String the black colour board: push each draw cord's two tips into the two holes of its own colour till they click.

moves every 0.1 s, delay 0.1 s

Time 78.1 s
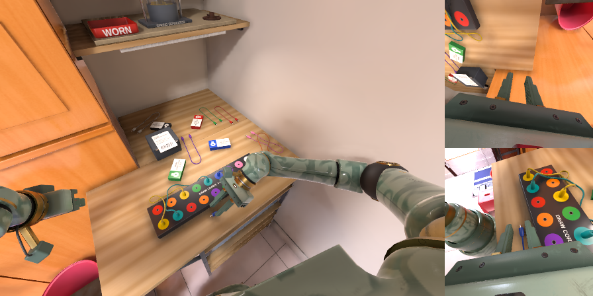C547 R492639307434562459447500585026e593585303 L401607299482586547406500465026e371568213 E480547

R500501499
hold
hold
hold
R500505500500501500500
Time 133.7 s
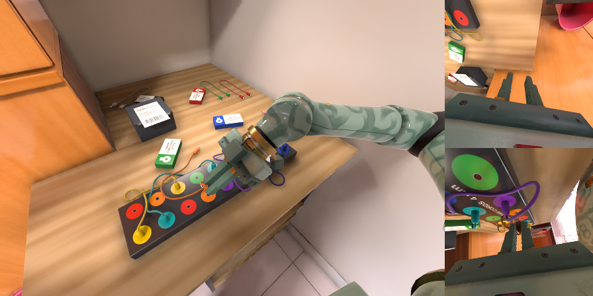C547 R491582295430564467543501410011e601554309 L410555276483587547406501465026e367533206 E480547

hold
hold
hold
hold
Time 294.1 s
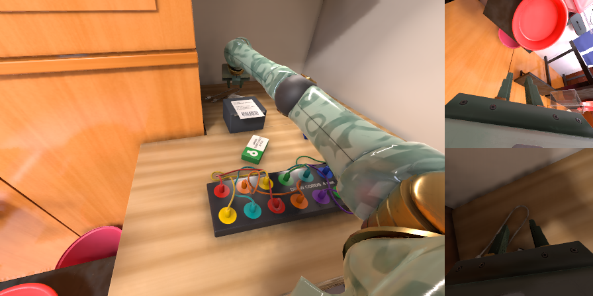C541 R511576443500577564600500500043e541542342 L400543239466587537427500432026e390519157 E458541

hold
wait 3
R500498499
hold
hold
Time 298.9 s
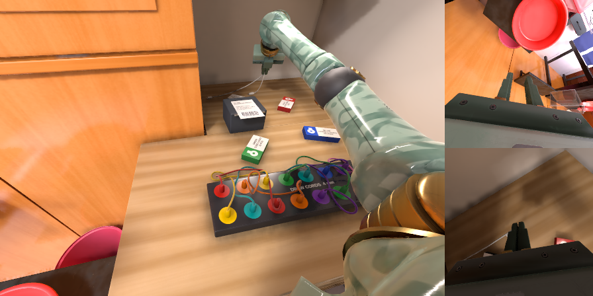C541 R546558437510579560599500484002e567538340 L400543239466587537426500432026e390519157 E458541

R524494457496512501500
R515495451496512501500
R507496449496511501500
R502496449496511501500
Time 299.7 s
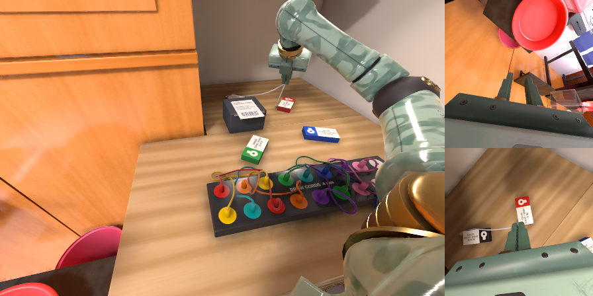C541 R553555396525585547588501453002e592538330 L399543239466587537427500432026e389519157 E458541

R498498460497507501500
R498498468498504501500
R498499481
hold
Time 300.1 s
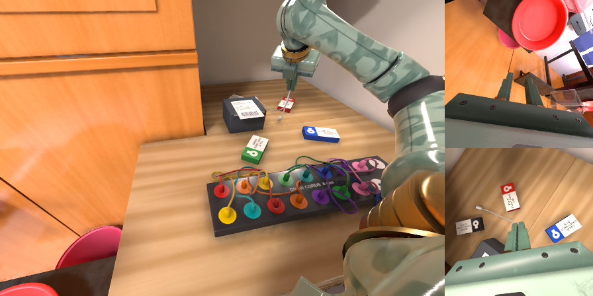C541 R553554383527586543585500447002e596537327 L399543240466587537427500432026e389519157 E458541

hold
hold
R500499499
hold
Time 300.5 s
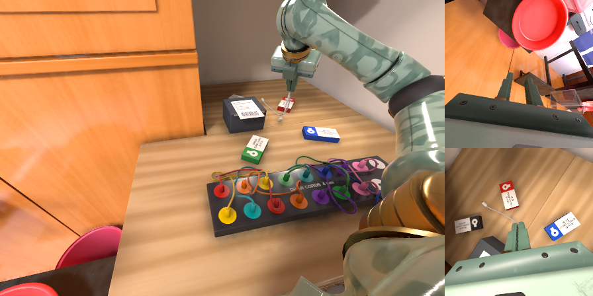C541 R553554382527586543585500447002e596537327 L399543239466587537427500432026e389519157 E458541

hold
hold
hold
hold
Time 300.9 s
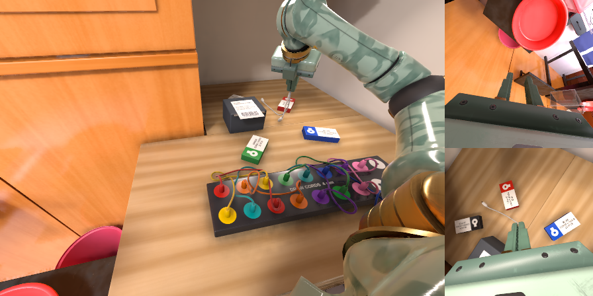C541 R553554382527586543585500447002e596537327 L399543239466587537427500432026e389519157 E458541

hold
hold
hold
hold
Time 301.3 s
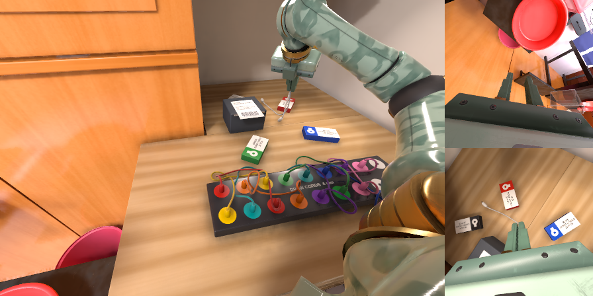C541 R553554382527586543585500447002e596537327 L399543239466587537427500432026e389519157 E458541

hold
hold
hold
hold
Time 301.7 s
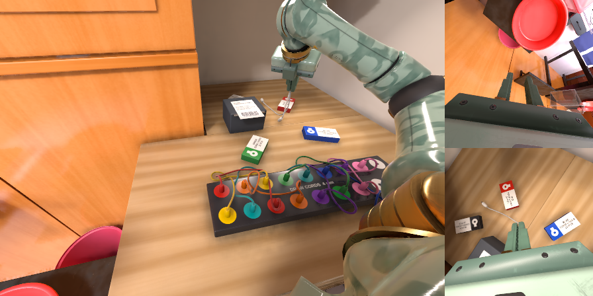C541 R553554382527586543585500447002e596537327 L399543239466587537427500432026e389519157 E458541

hold
hold
hold
hold
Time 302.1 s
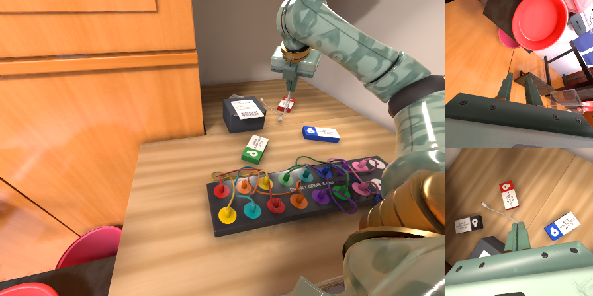C541 R553554382527586543585500447002e596537327 L399543239466587537427500432026e389519157 E458541

hold
hold
hold
hold
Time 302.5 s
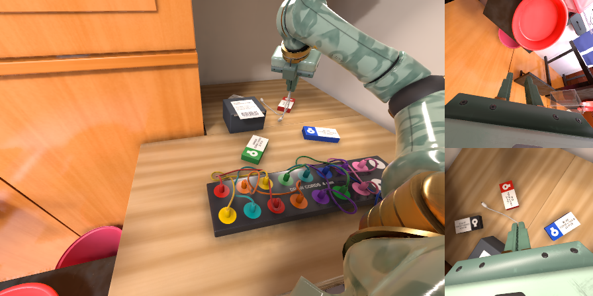C541 R553554382527586543585500447002e596537327 L399543239466587537427500432026e389519157 E458541

hold
R501496499 L501496499
R501490499e500492499 L501490499501500500500e501494499
R501482498e501484498 L502483498e503487498
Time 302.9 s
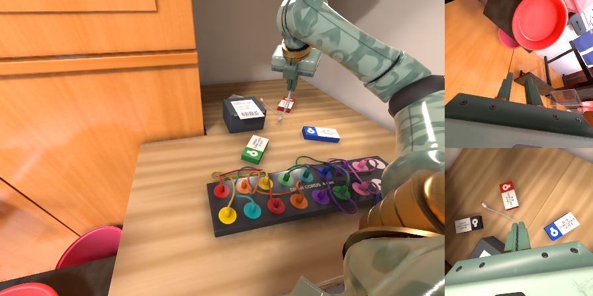C541 R553553383527587542585500447002e595537327 L399542240466586537427501432026e389519157 E458541

R502475498e500478497 L502477497e505479497
R501472498501500501500e499476498 L501473498500500501500e506476498
R500474499e499478498 L500474500e505477499
R500479500e499481498 L501479500e504481499
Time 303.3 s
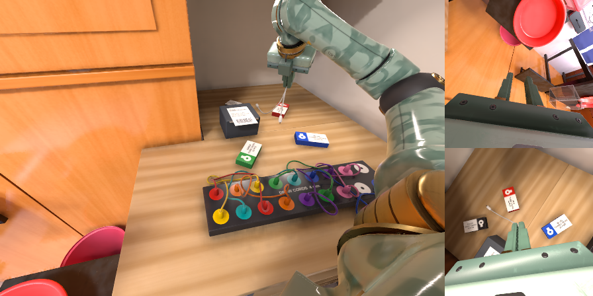C541 R549551386526586543585501447002e592536330 L396540243466586538426500432026e388519160 E458541

R500482500e499482498 L500482499e504483498
R501482499e499482498 L500482499e504483497
R500482499e499482498 L500482499e504482498
R500481499e499480498 L501481500e504481498
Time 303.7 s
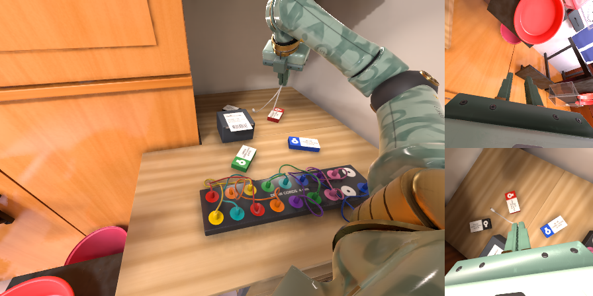C541 R546552389526586543585501447002e588537333 L393541246466586537427500432026e387520163 E458541

R500481499e499480498 L501481500e504481498
R500482500e498482498 L500482500e504482498
R500480500e498480498 L500481500e504481498
R500479500e498478498 L500480500e504480498
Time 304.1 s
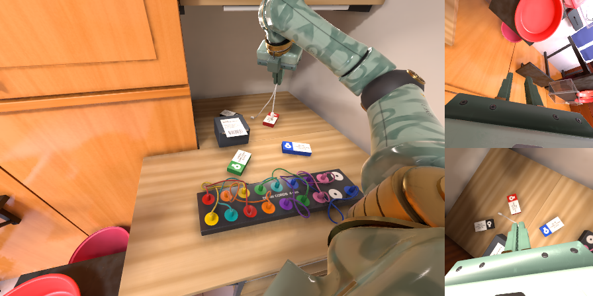C541 R543553393526586543585501447002e585537335 L390541250466586538427500432026e385520166 E458541

R500480499500500499500e498478498 L500480499e504480498
R500481500e498478498 L499481500e504479498
R500482501e499478497 L499482501500500499500e504479498
R500487500e499482497 L500487501e504483498
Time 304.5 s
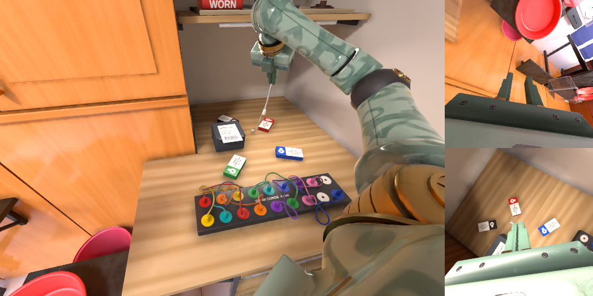C541 R540554397527586543585500447002e580537338 L386543254466586537427501432026e384521169 E458541

R499495500e499491499
hold
L499500500
R501498500500500500500
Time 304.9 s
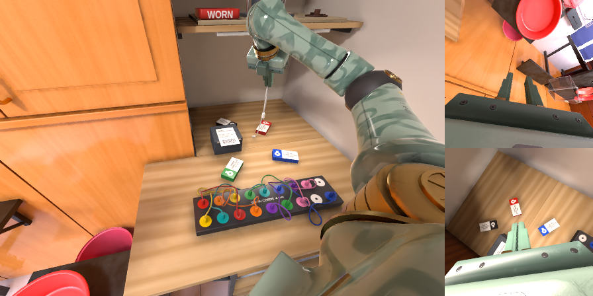C541 R538556398527586543585500447002e579538338 L385545255467587537427501432026e383522169 E458541

hold
hold
R500499499
hold
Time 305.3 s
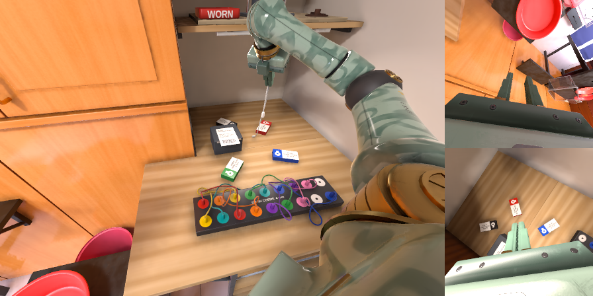C541 R538556398527586543585500447002e579538339 L385545255466586537427501432026e383522169 E458541

hold
hold
B500500493
B500500478
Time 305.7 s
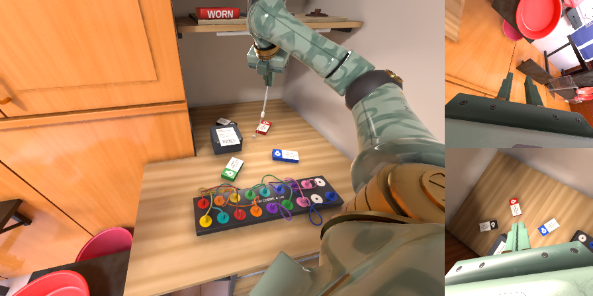C541 R538556398527586543585500447002e579538339 L385545255466586538427501432026e383522169 E458541

B500500460
B500500446
B500500439
B500500439
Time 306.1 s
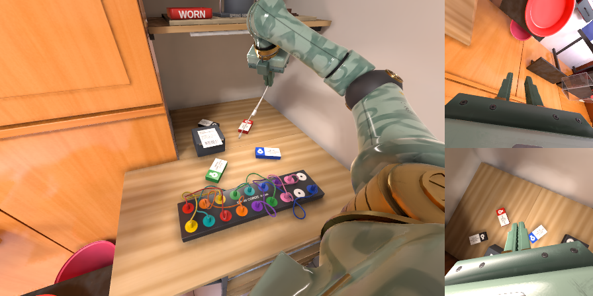C541 R538556398527586543585500447002e579538338 L385545255466586537427501432026e383522169 E458541

B500500448
B500500462
B500500482
L500500499500500500500
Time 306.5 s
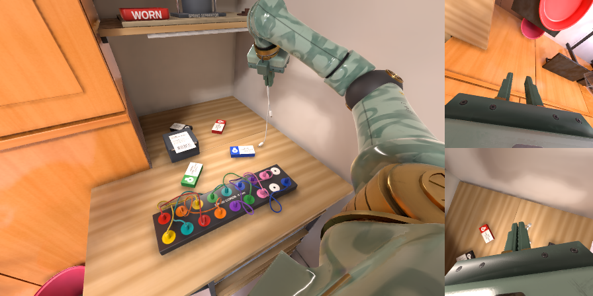C541 R538556398527586543585500447002e579538338 L385545255466586537427501432026e383522169 E458541

hold
hold
hold
hold
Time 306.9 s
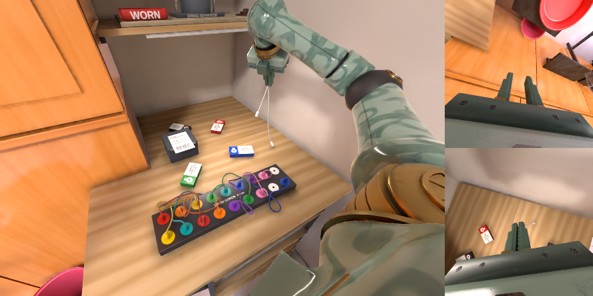C541 R538556398527586543585500447002e579538339 L385545255466586537427501432026e383522169 E458541

hold
hold
hold
hold
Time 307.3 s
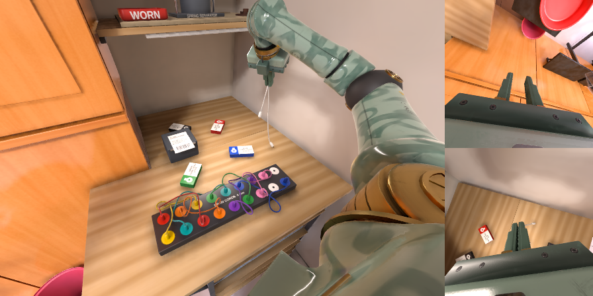C541 R538556398527586543585500447002e579538339 L385545255466586537427501432026e383522169 E458541

hold
hold
hold
hold
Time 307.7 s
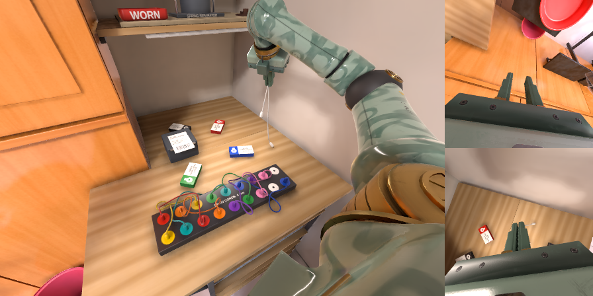C541 R538556398527586543585500447002e579538339 L385545255466586537427501432026e383522169 E458541

hold
hold
hold
hold
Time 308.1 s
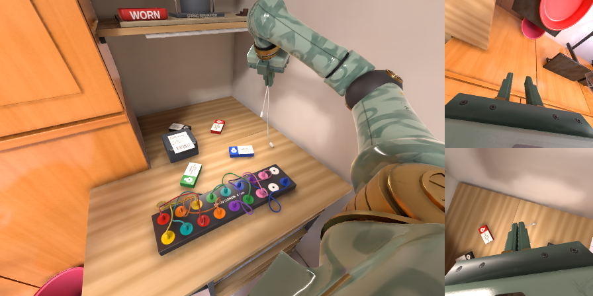C541 R538556398527586543585500447002e579538339 L385545255466586537427501432026e383522169 E458541

R499499509501501501500
R499498519502502502500
R498497524505503504500
R498497526508505506500
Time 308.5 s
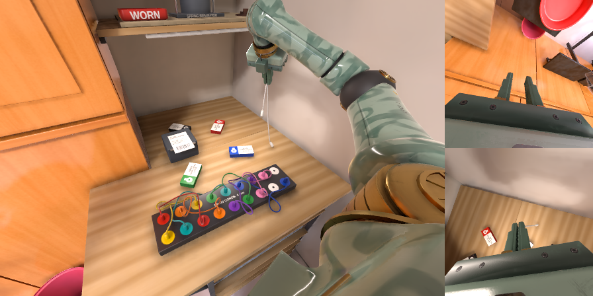C541 R538556404526586544583504444002e576539340 L385545255466586537427501432026e383522169 E458541

R497497525510506508500
R498497525511506508500
R497496526511506507500
R497497526511506507500
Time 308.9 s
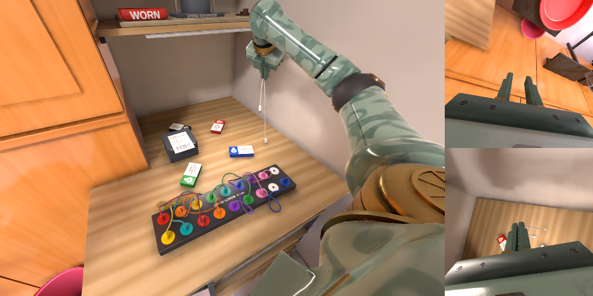C541 R537555415521582554576521439002e573541341 L385545255466586537427501432026e383522169 E458541

R497497526510505506500
R498497525508504505500
R498497523505502503500
R499497518
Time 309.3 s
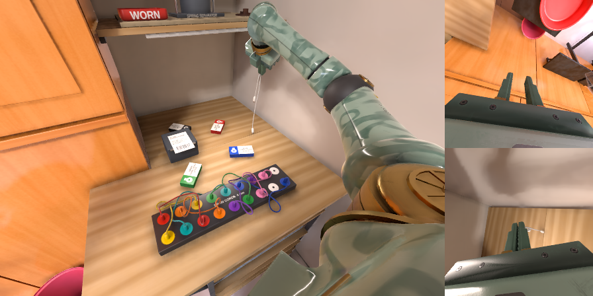C541 R536554426519577561570532437002e568541343 L385545255466586537427501432026e383522169 E458541

R504499503
R510501486501500500500
R517504472
R521506464500501500500
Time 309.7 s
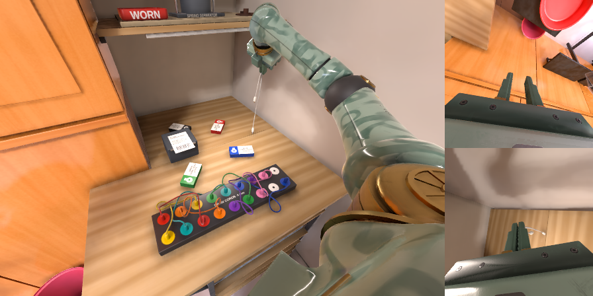C541 R539555422519576562570534438002e575542341 L385545255466586537427501432026e383522169 E458541

R522509462498504498500
R521512461496509496500
R519515462493513493500
R517518463492516492500
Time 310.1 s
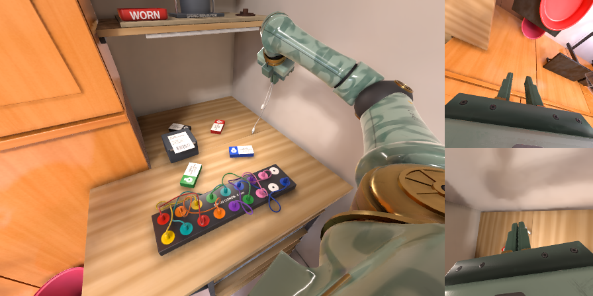C541 R548559407530577556565527429002e586542335 L385545255466586537427501432026e383522170 E458541

R515522463492518491500
R514526465491518491500
R511531470491517492500
R508535473490517493500
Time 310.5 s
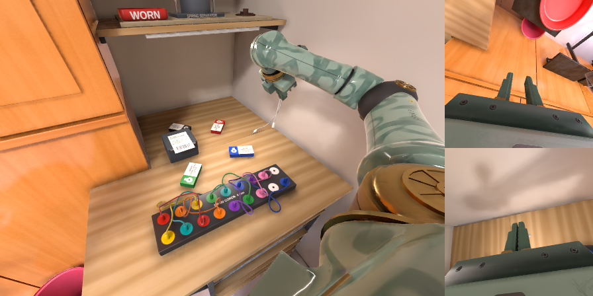C541 R554570392551578537547510412002e586542335 L385545255466586537427501432026e383522170 E458541

R506539477490518493500
R505540480490518494500e484491509
R505542481489517495500e483494509
R506541481489517496500e482496509
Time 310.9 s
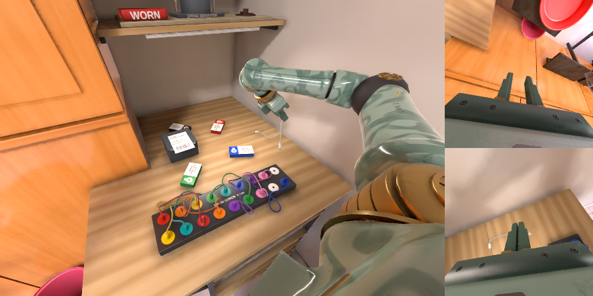C541 R556588383565575510523492403002e581539338 L385545255466586537427501432026e383522169 E458541

R508540480489517496500e483500508
R509539478489517497500
R511539476489517498500
R513537476489517499500
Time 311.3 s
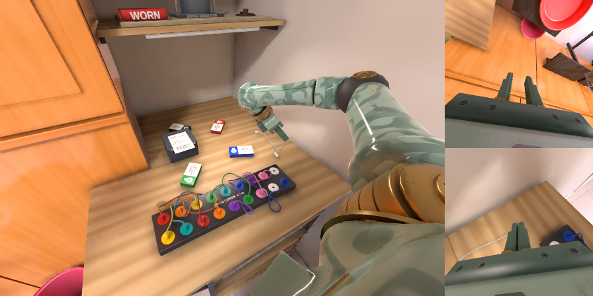C541 R560605374568571481498476403002e575541341 L385545255466586537427501432026e383522169 E458541

R513533477490514500500
R511528479492511500500
R509522482496507500500
R507516487498503500500
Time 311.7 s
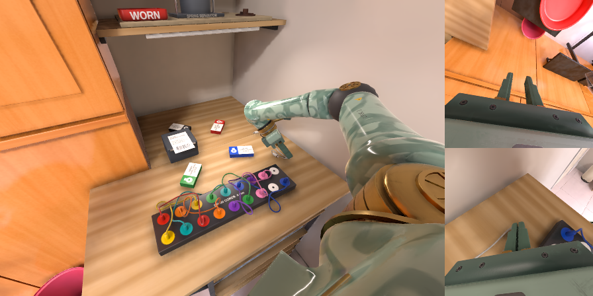C541 R564617366564567462481465408002e574546341 L385545255466586537427501432026e383522169 E458541

R505509492
R501503497
R500500500
hold
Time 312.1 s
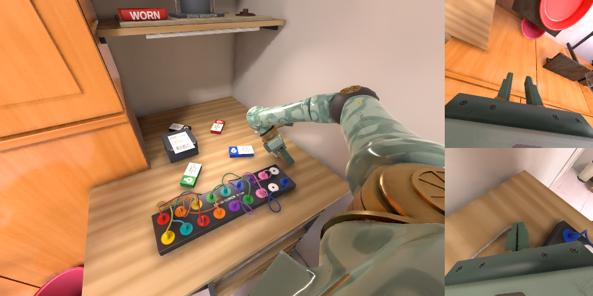C541 R566620364563567460481464409002e575547340 L385545255466586537427501432026e383522169 E458541

hold
hold
hold
hold
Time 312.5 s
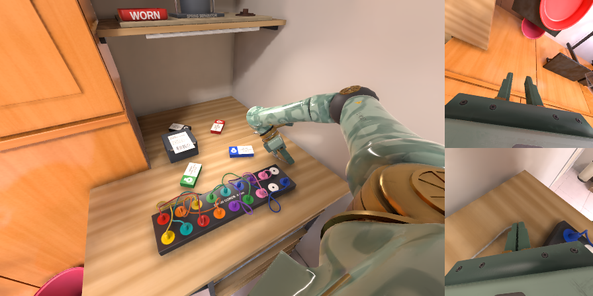C541 R566620364563567461481464409002e575547340 L385545255466586537427501432026e383522169 E458541

hold
hold
hold
hold
